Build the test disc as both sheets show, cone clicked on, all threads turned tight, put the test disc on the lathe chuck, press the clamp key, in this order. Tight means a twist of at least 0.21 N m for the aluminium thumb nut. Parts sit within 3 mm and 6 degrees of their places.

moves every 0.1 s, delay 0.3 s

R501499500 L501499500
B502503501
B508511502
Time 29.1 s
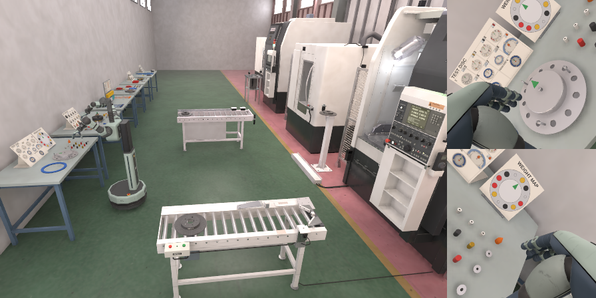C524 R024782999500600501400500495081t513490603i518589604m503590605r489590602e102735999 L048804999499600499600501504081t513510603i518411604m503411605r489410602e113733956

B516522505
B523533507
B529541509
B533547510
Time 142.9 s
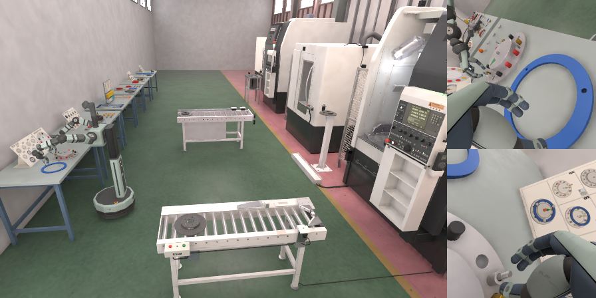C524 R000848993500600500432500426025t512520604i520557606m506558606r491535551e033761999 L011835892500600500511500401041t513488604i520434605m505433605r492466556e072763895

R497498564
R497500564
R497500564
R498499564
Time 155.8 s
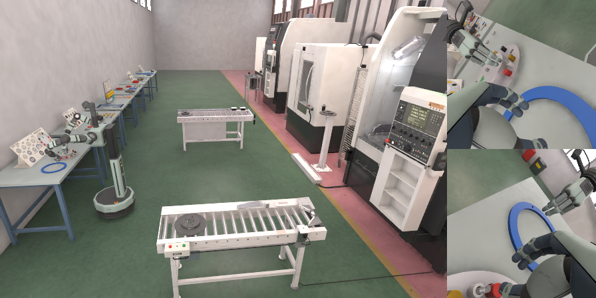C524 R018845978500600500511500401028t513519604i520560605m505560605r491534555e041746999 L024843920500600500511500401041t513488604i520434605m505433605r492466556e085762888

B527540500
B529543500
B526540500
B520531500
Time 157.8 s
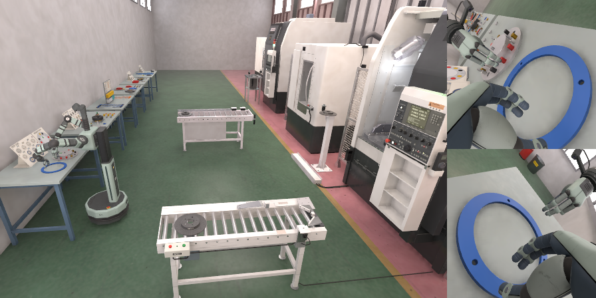C524 R004847951500600500511500401031t513518604i520561605m505561605r491534555e027746999 L010845893500600500511500401041t513488604i520434605m505433605r492466556e070762860

R502519500500499500500 L503519501
R502519500 L503519500
R501517500 L502517500
R501514501 L501514501
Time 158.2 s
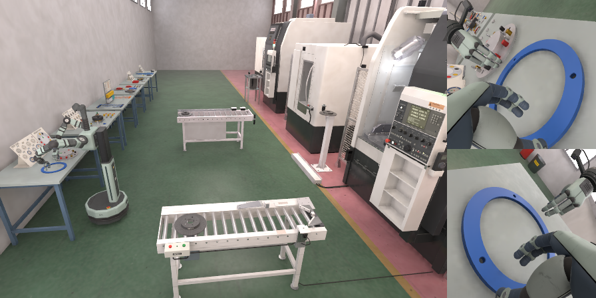C524 R004854950500600500511500401041t513513604i520566605m506567605r491534555e025751999 L010852892500600500511500401041t513488604i520434605m505433605r492466556e069765860

R501512501 L501511501
R501509501 L502509501
R502507501 L502507501
L501503501
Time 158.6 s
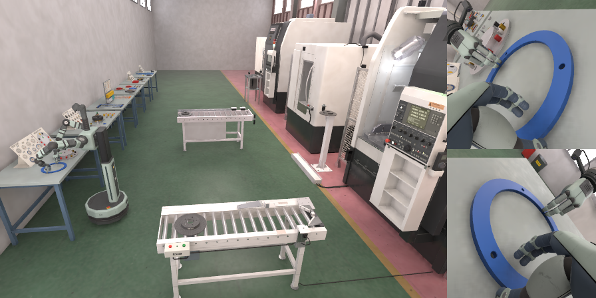C524 R004861950500600501511501401042t513512604i520567605m506567605r491534555e022756999 L010860892500600500511500401041t513488604i520434605m505433605r492466556e066768860

R501501501
hold
hold
Rt500504500i500497500m500497500 Lt500497500i500503500m500503500
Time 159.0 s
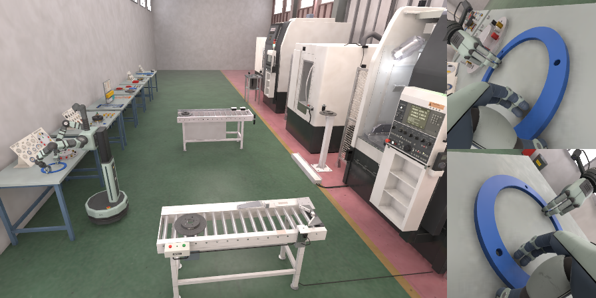C524 R005864950500600500512500401042t513512604i520566605m505566605r491534555e021759999 L011862892500600500511500401042t513488604i520434605m505434605r492466556e065770860

R501501502t500507500i500493500m500493500 L501501501t500493500i500507500m500507500
Rt500510500i500490500m500490500 Lt500490500i500510500m500510500
Rt500511500i500488500m500488500 L501501501t500488500i500511500m500511500
Rt500501500i500499500m500499500 Lt500488500i500505500m500505500
R500502502t500506499i500497499m500497499r500500499 Lt500495500i500499500m500501500
R500502502t501514496i499494498m499494497r500500497 Lt500494498i499503499m500503498r500500499
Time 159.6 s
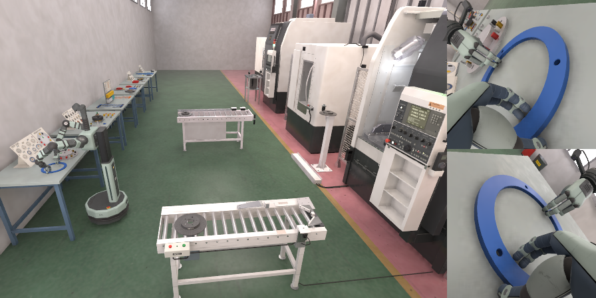C524 R005864950500600500512500401031t513518604i520562605m505561605r491534555e021759999 L011862892500600500511500401033t513485604i520440605m505439605r492466556e065770860

Rt502519494i499491498m499491497 Lt501486496i499508498m500507497r500500497
R500497501 L501498501t501481494i499511497m499510496
R500492502t502519494i499489497m500489496r500500498 L501492501i499509497
R501483501t502518494r500500498 L501483501t502480494i499511497m499511497r500500498
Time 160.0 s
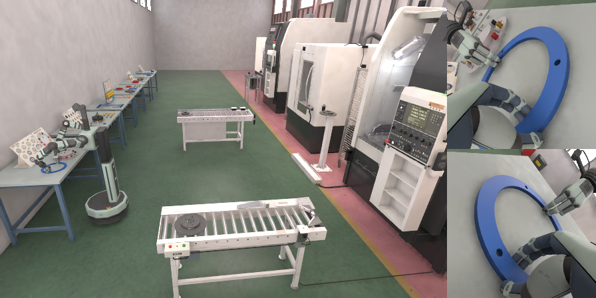C524 R005864950500600500512500401023t513522604i520558605m505558605r491534554e021759999 L011862892500600500511500401025t513480605i520442605m505443605r492466555e065770861

R502475502r500500498 L501475502m500511496r500500498
R502467506r500500498 L501467506r500500498
R500465513 L500464513r500500498e507486501
R497473530r500501498 L497472530e498491504
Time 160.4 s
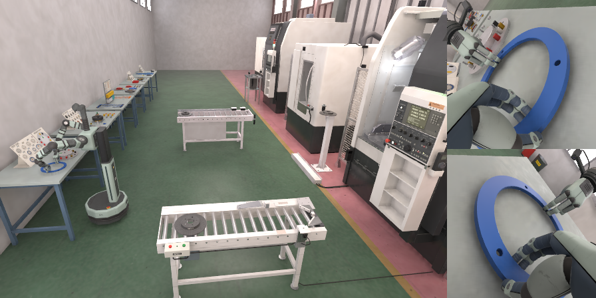C524 R004860950501600500511500401022t513523604i520558605m505558605r491534551e022756999 L010859892500600500511500401022t512478604i520444605m505444605r492466552e066768860

R494484546 L493484546r500500498e488494508
R492492555 L491492554e479497513
R491497558r500501499 L492496557e475499516
R492499558 L493499557r500499498e473499518
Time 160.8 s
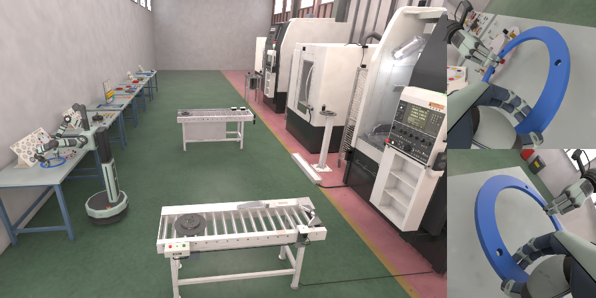C524 R004847956500600501511501401022t513523604i520557605m506557605r491534549e027746999 L010846899500600500511500401022t513479604i520445605m505445605r492466550e069763861

R493499557 L493500556e470500522
R494499557 L493499556e469501525
R493500558 L492499557e469501529
R493500558500500500500 L492500557i498511497r500499500e469502533
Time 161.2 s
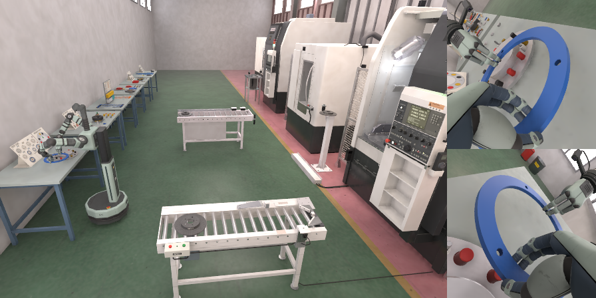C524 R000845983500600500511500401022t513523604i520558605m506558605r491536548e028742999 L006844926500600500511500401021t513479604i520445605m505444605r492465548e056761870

R492499557 L492500556e471503534
R493499552 L493499551e475503534
R495499545 L494500544e479504532
R496499536 L495500536e483504528
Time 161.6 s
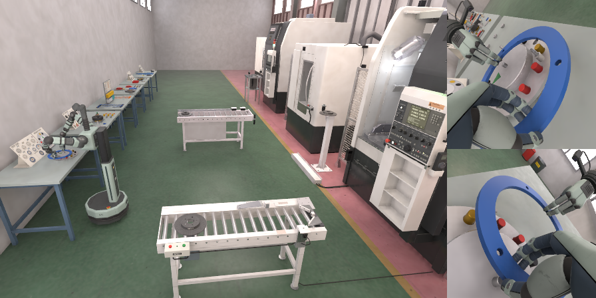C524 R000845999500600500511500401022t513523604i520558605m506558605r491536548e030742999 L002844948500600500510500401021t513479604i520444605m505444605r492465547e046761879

R497499529 L496500528500499501500e487504523
R498501520 L498501519
R499502513 L499502512
R500501506 L499501505
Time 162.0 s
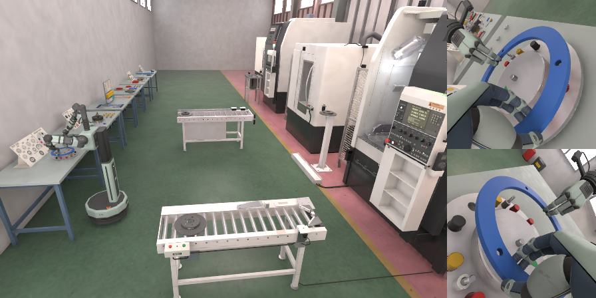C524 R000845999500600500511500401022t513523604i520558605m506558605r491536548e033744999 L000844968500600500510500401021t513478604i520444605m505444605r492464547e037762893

hold
L501500498
hold
hold
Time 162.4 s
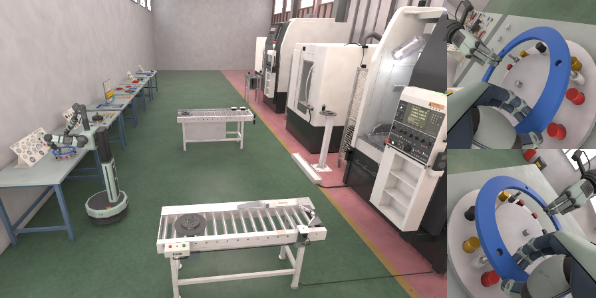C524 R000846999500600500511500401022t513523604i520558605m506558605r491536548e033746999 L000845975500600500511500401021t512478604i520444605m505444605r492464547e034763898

R502502498500499500500 L502503497500499499500
R502506497 L504507496
R501509497501499499500 L504511496500499499500
R500511498501498499500 L503513497500498500500
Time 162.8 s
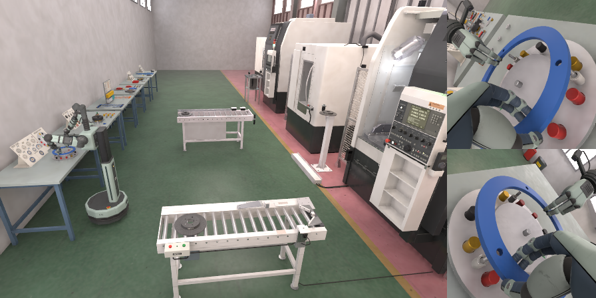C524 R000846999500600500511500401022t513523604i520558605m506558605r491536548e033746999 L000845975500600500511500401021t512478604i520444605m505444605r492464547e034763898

R500512499 L501513498
R501511499 L502513498
R501508499 L502510498500500500500
R501506499 L501506498
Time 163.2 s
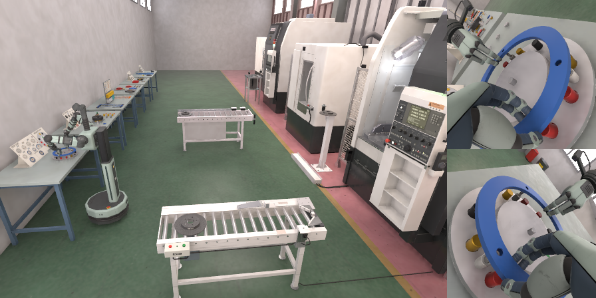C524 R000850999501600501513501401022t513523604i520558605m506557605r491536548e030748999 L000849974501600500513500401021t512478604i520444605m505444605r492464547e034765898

L501503498
hold
hold
hold
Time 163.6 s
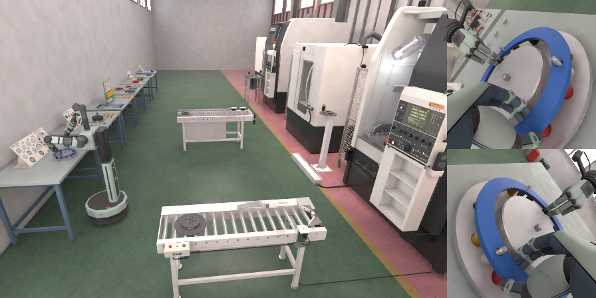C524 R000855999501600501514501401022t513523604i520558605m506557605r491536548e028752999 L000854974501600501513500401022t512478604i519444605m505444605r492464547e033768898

hold
R502499498 Lt504480493
R502499497
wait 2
Rt501517495i499492498m499492498 L502500498t503483495i499510497m499509497
R502500498t500507498i499497499m500497499 L502501498t501493499i500504499m500504499
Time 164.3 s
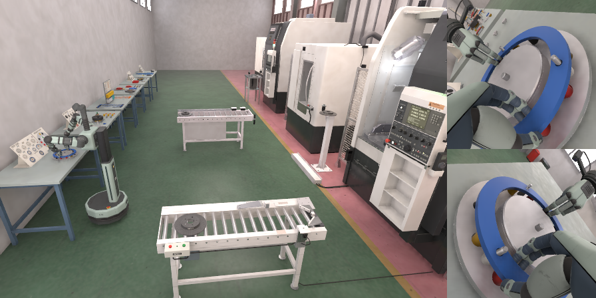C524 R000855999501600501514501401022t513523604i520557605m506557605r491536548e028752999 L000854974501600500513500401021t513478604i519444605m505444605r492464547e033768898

Rt500500499i500501500m500501500 Lt500501500i500499500m501500500
Rt500499500 Lm500499500
Ri500501500m500501500 Lt500501500
R501499499i500501500m500501500 L501499499i500499500m500499500
Rt500499500i500503500m500503500 L501495499t500502500i500498500m500499500
R501498499t500497500i500504500m500504500 L501489499t500505500i500495500m500495500r500501502
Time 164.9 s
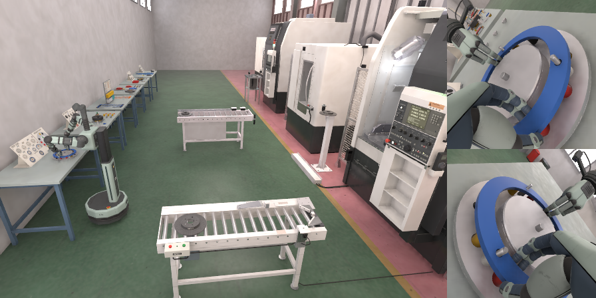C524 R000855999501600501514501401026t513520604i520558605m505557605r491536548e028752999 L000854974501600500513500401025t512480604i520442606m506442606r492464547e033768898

R501494499i500503500 L501481499t500504500i500495499m500495499r500501504
R502488500500501500500 L501474498i500497499m500497499r500501504
R502478501500505500500r500499503 L503467493i500499500m500499500r500501505
R500471505500510500500m500501500r500499504 L505465486500501500500r500501504e513483485
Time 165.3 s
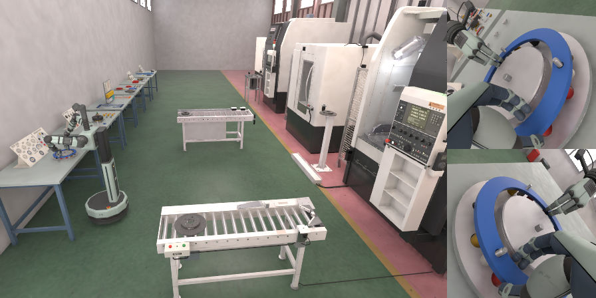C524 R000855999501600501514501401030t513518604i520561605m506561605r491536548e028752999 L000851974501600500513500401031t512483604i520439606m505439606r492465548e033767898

R497470519500514501500i500501500r500499505 L507473473r500501504
R494474534500517501500r500499504 L508485462
R491485547500518500500r500499504 L509494458
R488495555500518500500 L510498457
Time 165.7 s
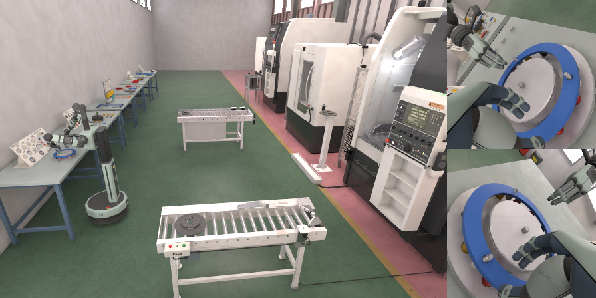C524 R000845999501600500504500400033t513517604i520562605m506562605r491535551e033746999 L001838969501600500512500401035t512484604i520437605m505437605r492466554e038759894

R487499558500519500500 L509500457
R488500558500519500500 L509500457500501500500
R489499557501518500500 L510499456e524504475
R489499556501518501500 L510499456e524505477
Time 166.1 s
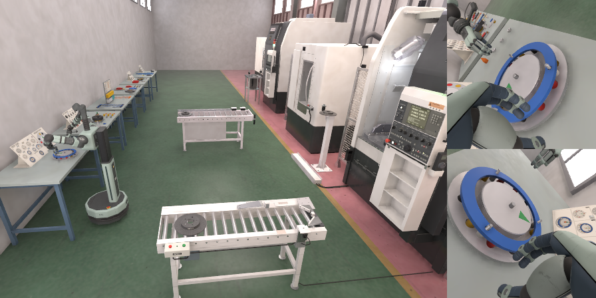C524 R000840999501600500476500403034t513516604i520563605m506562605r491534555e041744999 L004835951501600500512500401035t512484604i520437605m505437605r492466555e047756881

R488499556500519501500 L510500460e521504482
R488499557500519500500 L508500466
R488500558501518500500 L506500474
R489501556501518501500 L504500481
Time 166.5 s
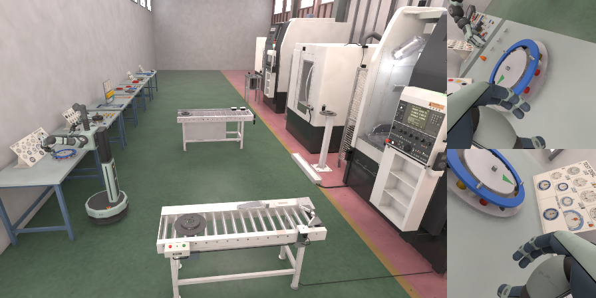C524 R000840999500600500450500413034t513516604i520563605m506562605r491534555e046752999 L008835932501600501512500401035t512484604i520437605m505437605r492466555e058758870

R490504548500519501500 L502500490499500501500
R493507538500518501500
R496511522501515500500 L502499499
R499513508501512500500
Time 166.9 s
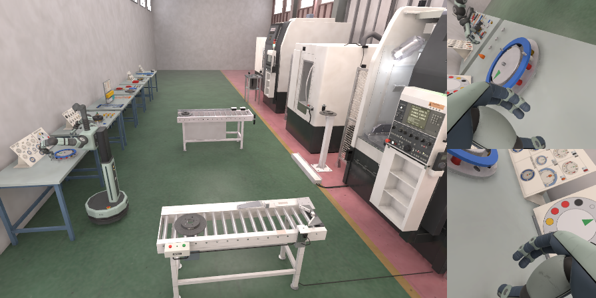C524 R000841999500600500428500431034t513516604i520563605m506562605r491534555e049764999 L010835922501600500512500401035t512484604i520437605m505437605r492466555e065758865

R500508500500507501500
L501500499
hold
hold
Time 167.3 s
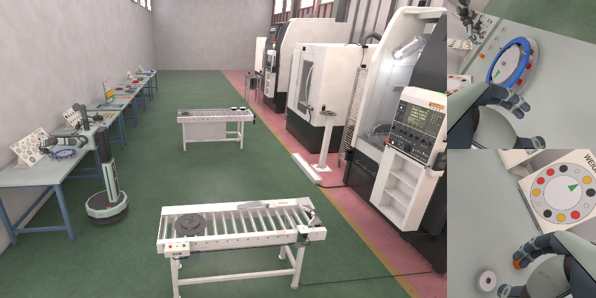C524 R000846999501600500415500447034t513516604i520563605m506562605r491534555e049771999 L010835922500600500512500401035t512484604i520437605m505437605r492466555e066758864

hold
hold
L501500498
L501500497
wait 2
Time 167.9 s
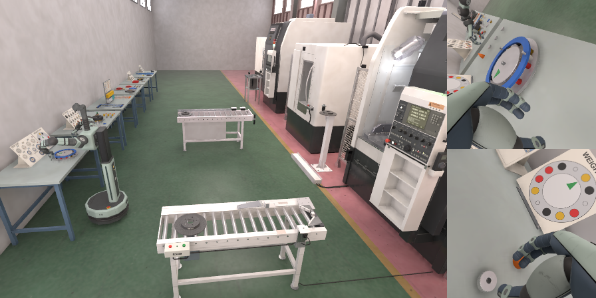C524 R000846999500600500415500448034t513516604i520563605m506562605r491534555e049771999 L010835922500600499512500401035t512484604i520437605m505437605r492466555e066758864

hold
R501508500501502500500t500496500i500504500m500504500
R500518500501505500500
R500524500500506500500t500496500
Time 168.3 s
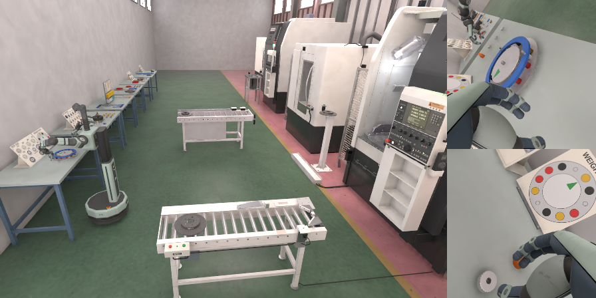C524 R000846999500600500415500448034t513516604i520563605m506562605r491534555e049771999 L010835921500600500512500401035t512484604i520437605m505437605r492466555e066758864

R500526500500505500500
R500523500500503500500
R501518499
R502513499
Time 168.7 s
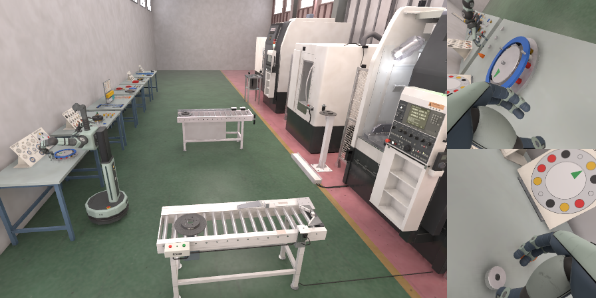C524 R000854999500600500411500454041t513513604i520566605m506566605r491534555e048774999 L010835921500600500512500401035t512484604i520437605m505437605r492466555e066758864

R501508499
R501503499
hold
hold
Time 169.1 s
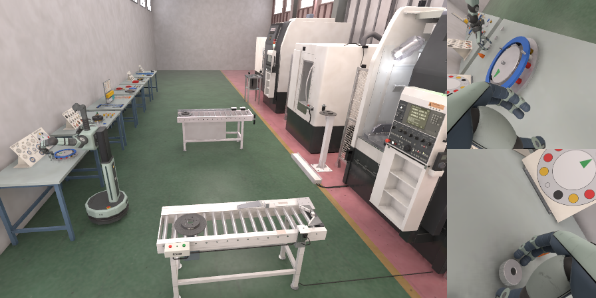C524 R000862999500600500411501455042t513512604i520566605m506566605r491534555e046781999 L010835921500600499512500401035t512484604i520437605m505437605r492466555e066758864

R501499498t500502500i500499500m500499500
R501500498t500506500i500495500m500495500
Rt500509500i500492500m500492500
Rt500511500i500489500m500490500
Rm500492500
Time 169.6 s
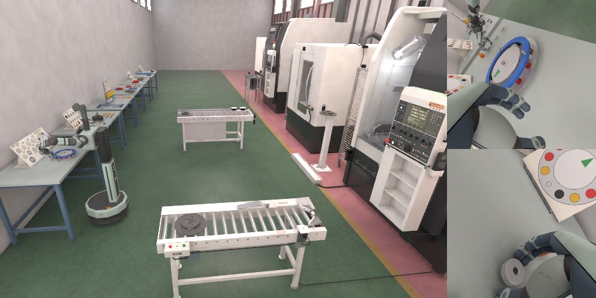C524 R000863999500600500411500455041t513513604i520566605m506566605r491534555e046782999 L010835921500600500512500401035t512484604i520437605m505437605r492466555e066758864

Rt500504499i499499500m500499500
Rt501513496i499496498m499497498r500500498
Rt502521493i498492497m499493496
Ri499490497m499491496r500500497
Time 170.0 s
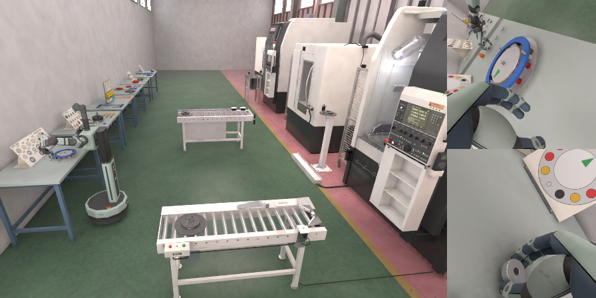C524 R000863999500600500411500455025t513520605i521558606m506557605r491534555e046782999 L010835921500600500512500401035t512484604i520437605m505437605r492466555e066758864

Rt502519494i499487497m500490497
R501494498r500500498
R501489498t502519494r500500498
R501481498i498489497r500500498
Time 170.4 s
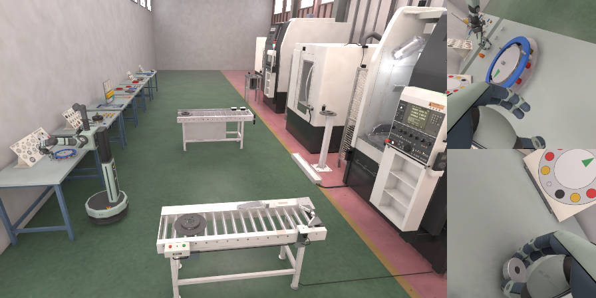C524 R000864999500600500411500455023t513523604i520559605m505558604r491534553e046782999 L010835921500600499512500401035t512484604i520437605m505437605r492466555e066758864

R502473498500499500500
R502464494500492500500t502520493r500501498
R502460486500484500500
R500469466500477500500
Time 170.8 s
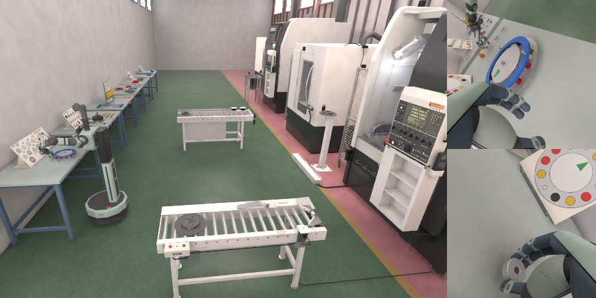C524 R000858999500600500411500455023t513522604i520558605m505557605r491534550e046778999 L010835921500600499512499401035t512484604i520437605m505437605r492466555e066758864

R499482446500471500500r500501498
R499492437500469500500
R498497435500469500500
R499499435500469500500e480492479
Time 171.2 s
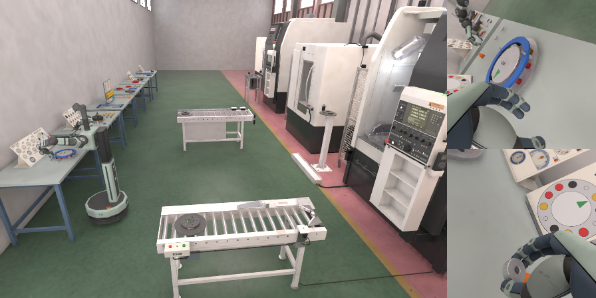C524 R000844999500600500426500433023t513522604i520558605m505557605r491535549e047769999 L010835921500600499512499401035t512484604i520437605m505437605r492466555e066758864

R499499435500469500500e479494477
R500499435500469500500
R499499435500469500500
R498499436500469499500
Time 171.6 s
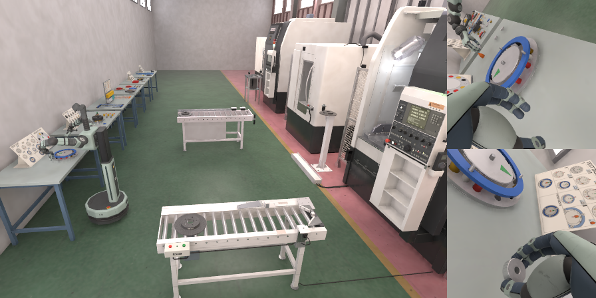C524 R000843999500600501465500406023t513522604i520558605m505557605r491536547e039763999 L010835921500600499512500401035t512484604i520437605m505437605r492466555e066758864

R499499436500469499500
R499499436499469500500
R499499436499470500500 L502499500
R499499436500470500500
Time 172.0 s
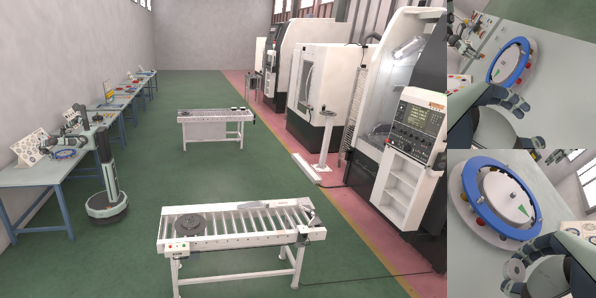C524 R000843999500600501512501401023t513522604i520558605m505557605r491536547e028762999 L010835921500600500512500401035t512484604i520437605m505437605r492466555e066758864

R499499438500469500500
R499499442499469500500
R499500448499471500500
R500500458500475500500
